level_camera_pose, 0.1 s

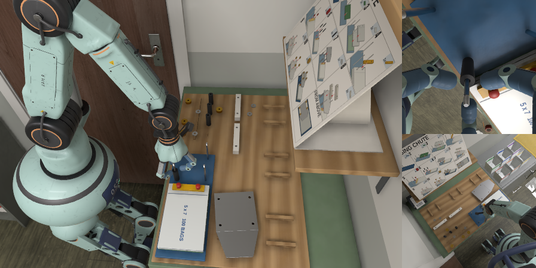R -134 855 590, -1 100 -1, 41 0 -91, 29, tips 0 -23 133, 19 11 133, -20 12 133. Base. Camera 932, -5 76 65, 100 6 0
R467714398499600499541500409029t500500500i500500500m500500500 B500500500

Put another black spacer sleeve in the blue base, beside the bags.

R468702400499600499541500409030
